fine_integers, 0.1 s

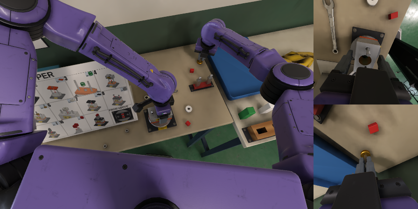R 689 -172 44, 23 -4 -97, 17 98 0, 9. L 343 15 81, 0 0 -100, -94 -34 0, 74. Base. Head 6 66. Camera 109 6 679, 41 4 -91, 10 -99 0
68880,-17222,4360,2545,28906,-325,863,34330,1513,8055,25728,-17982,24,7361,0,0,0,1023,11499

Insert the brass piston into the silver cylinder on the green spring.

68897,-17218,4356,2543,28903,-317,0,34634,1638,11842,27198,-15671,24,7361,-11,-1,-4,1016,11492
